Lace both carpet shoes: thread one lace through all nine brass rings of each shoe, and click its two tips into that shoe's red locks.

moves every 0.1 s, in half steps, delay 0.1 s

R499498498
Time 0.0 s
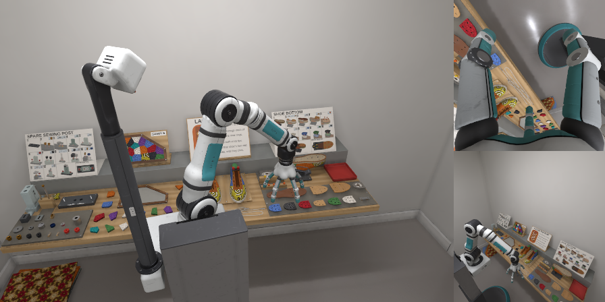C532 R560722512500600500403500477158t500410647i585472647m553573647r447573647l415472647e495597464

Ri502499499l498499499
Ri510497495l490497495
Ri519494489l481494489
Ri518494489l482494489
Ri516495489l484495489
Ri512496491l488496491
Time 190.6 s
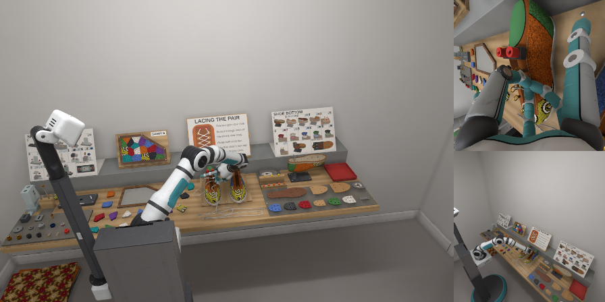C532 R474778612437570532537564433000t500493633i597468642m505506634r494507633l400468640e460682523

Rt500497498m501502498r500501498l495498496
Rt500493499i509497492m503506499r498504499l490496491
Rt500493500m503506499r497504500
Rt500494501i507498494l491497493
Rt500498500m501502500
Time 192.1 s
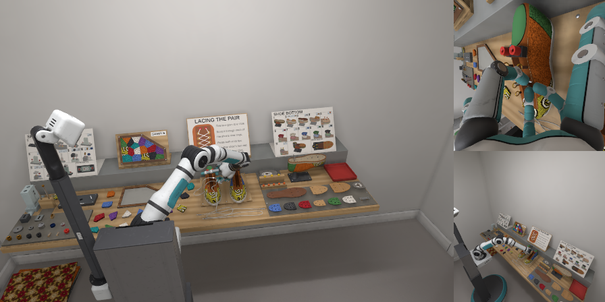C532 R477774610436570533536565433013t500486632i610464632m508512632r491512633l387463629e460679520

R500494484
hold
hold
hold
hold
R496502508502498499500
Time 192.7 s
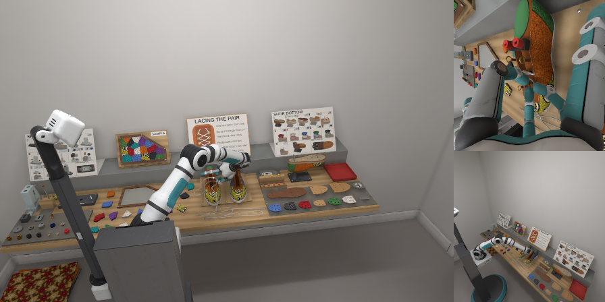C532 R477773608436570533536565433013t500486632i610465632m508512632r491512633l387463629e460678519

R493506519504498499500
R488514520
R486518511
R488516505
R491510502
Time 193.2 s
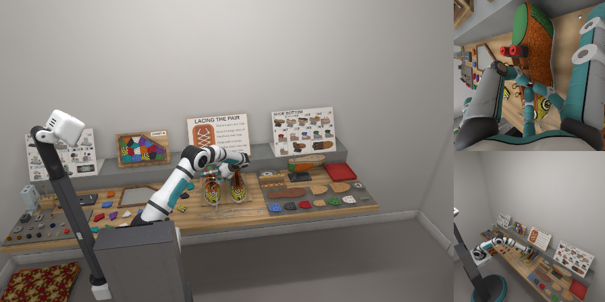C532 R475777612436569534537566435013t500486632i610465632m508512632r491512633l387463629e460682522

R494506499502500499500
hold
hold
Rt500502500i502499498m499499500r501499500
Rt500505500m497496500r503496500
Rt500505500
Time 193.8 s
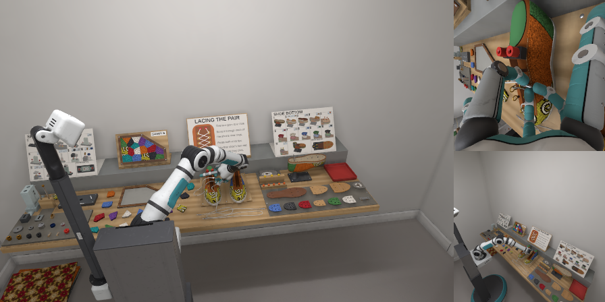C532 R474778612437569534538566435010t500488633i611464631m508511632r492510633l387463629e460682522

Rt500505500m497496500r503496500
Rt500505500i502499498m497496500r504496500
Rt500501500m496496501r505495501
Rt500502498m498498498r503498497l500500501
Rt500505496i499500500m496496495r504496494l502501503
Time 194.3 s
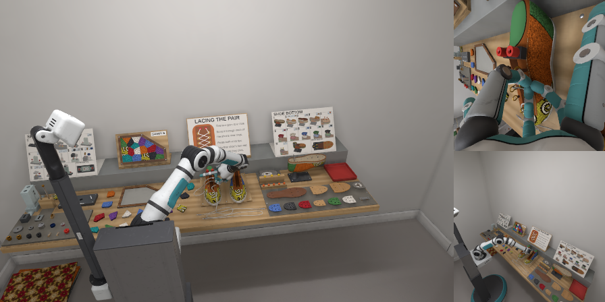C532 R474778612437569534538566435002t500491633i612464630m507507635r494507636l387463629e460682522

Rt500508495i495501504m494495494r505494493l506502505
Ri493502506m495495495
Ri494502505l508503507
Ri496502503l505502504
Ri497501502l503501502
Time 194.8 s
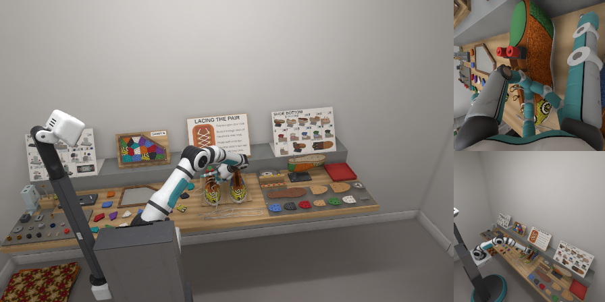C532 R474778612437569534538566435000t500494633i600467639m505506633r494507634l399467639e460682522

hold
Ri497501502l502501501
Ri496501502l504501502
R507498499500498500500l505502503
R516498500498496501500i497501502l505502503
R523498502500496503500i496502502l505502503
R520494502500496500500
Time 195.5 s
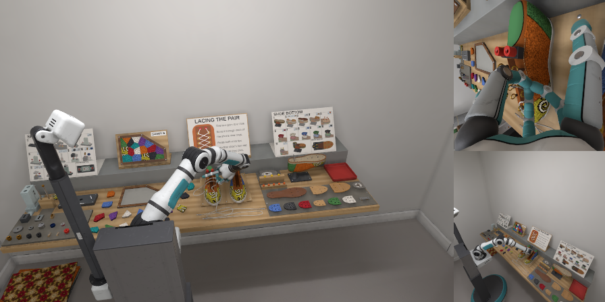C532 R477778613435569532538566436000t500494633i595469642m505506633r494507634l406470643e462685523

R514480501
R507462499499500496500i497501501l502500501
R507444499495502481500i496501502
R509428498490502469500
R508412501490500459500
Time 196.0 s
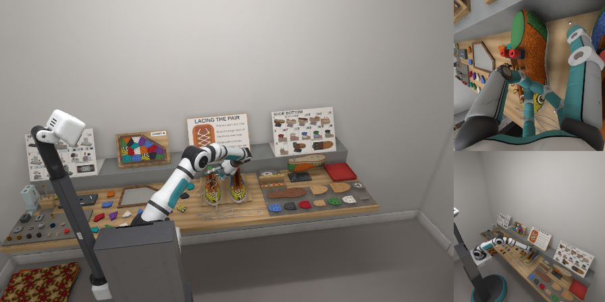C532 R481770613442575530544560434000t500493633i590471645m505506633r494507634l408470644e460682522

R507406502493496454500
R501396504502490452500
R495390504509488451500
R493388504513486453500
R491386505514484454500
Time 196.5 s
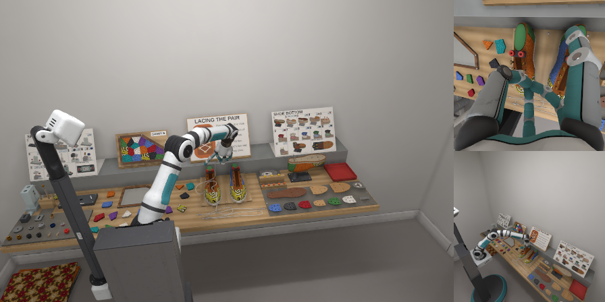C532 R483744614476593528569537437000t500493633i589471646m505506633r494507634l409470645e446663514

R492388506514482457500
R491388508514482457500
R492390506515484459500
R492390506517484460500
R494394505519486463500
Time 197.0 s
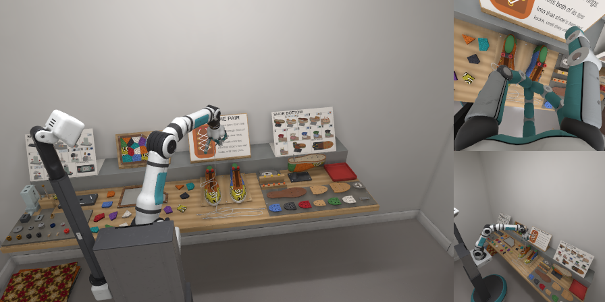C532 R482714617508591540588513453000t500493633i589471646m505506633r494507634l409470645e432650502

R493400504519486466500
R496414501515490472500
R497430503511492478500
R497452503507496484500
R498466501505498488500
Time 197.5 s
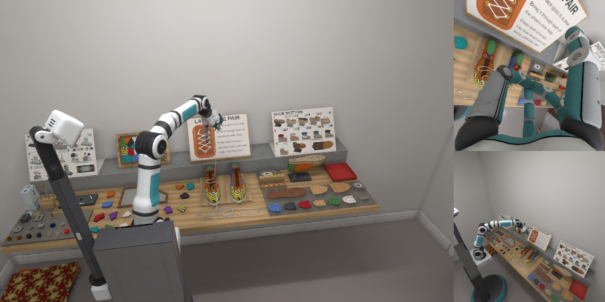C532 R481690619527580554593493463000t500493633i589471646m505506633r494507634l409470645e425644491

R499480498
hold
hold
hold
hold
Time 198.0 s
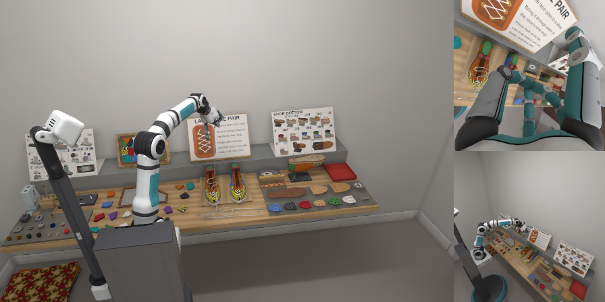C532 R480688619529579555593491464000t500493633i589471646m505506633r494507634l409470645e424644491

hold
R502498496
R503498495
hold
hold
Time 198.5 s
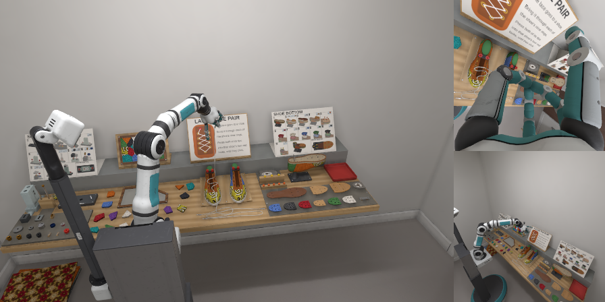C532 R481688619529579555593491463000t500493633i589471646m505506633r494507634l409470645e424644490

hold
hold
R500510500495490494500
R501522502487480490500
R502538506481468487500
R504550507475456482500
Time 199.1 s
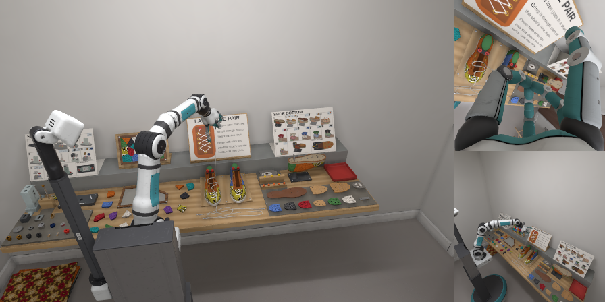C532 R481691619528581552595484474000t500493633i589471646m505506633r494507634l409470645e425645492

R503566510467442478500
R502578512462430477500
R503586516461422478500
R503588516462418479500t500507494m496496496
R498592517464416478500
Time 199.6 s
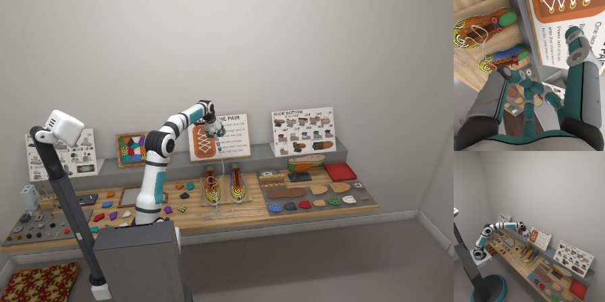C532 R481715624516592536582468547000t500493633i589471646m505506633r494507634l409470645e432653507

R493594516464416475500
R484598521462420469500
R475600526462422464500
R465600529461426459500
R460596528461428457500
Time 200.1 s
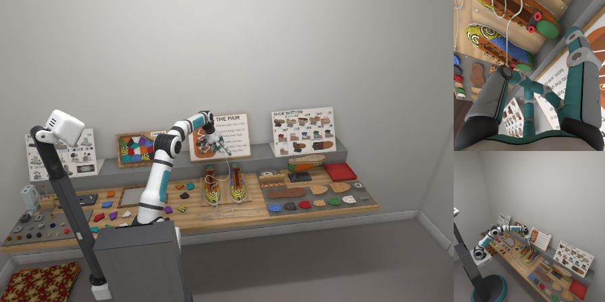C532 R478739629522596517524478595000t500494633i589471646m505506633r494507634l409470645e433663521

R458594527460432458500
R459590526461440462500
R462582523470458473500
R467568520483476486500
R469554513494490492500
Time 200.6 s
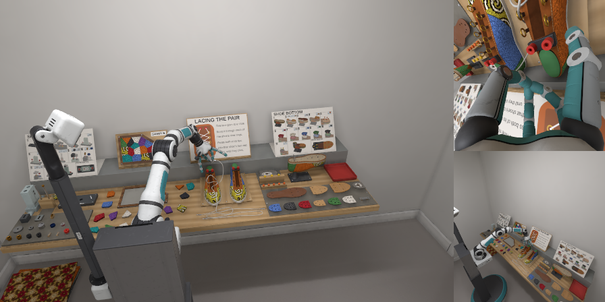C532 R468763636546589503471512595000t500494633i589471646m505506633r494507634l409470645e425678536

R471544506
R476536499
R479530497
R482520497501500502500
R485512497t500505496m497497497r504495496
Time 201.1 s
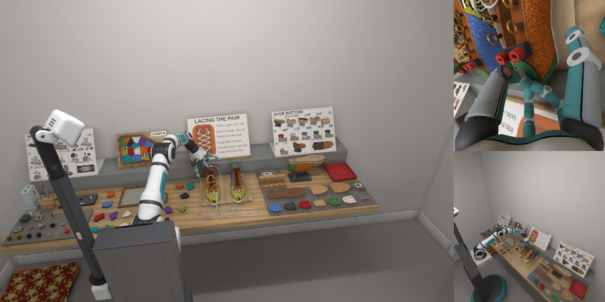C532 R461774638548587503468514594000t500494633i589471646m505506633r494507634l409470645e421684540

R492504496t500502499m499499499r501498499
Rt500499500m500501500r500501500
hold
Rt500499499m500500499r500501499
Rt500499499m501501499r499501499
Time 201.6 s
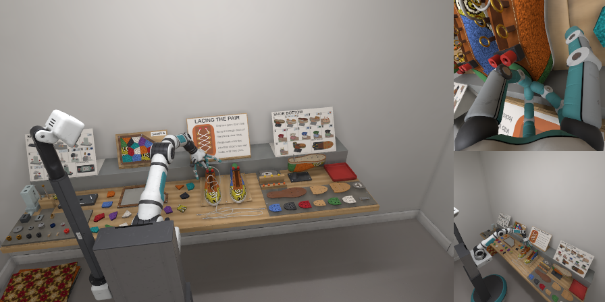C532 R459775637548588504468514594003t500492633i589471646m506508634r493508635l409470645e420684540

Rt500497499m502502499r498502499
Rt500493500i508497496m504505500r497505499l493498496
Rt500494500i513496492m502504500r498503499l488496492
Rt500497500i518494489l487496492
Ri515495490r501500500l488496491
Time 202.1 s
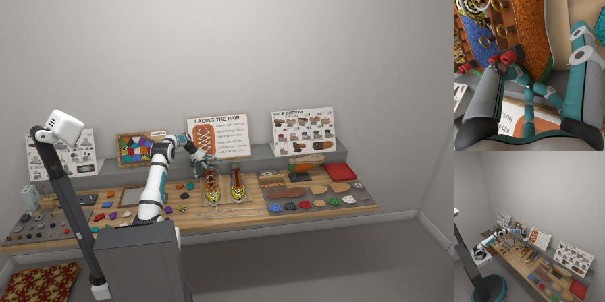C532 R459775637548588503468514594014t500485632i601467639m509512633r491512633l398467638e420684540

R496490498i511496492r501500500l490497492
R492480496i506498495l496499496
R495480497502504506500
R500486497505510512500l496499497
R510492500507516521500i501500499l497499497
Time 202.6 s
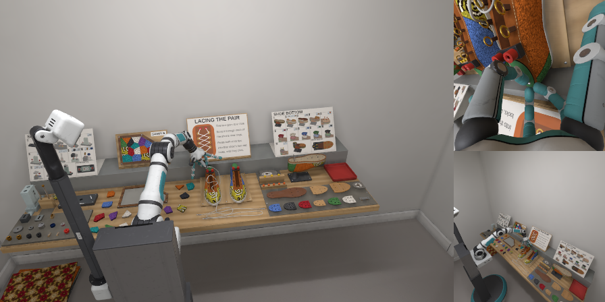C532 R458772637544590503471511595014t500485632i612464630m509512633r492512633l393465635e421683539

R516494500509520526500
R518496500507524530500l496499497
R519496497506526532500i502499498
R520498499506526532500
R519498497506526532500
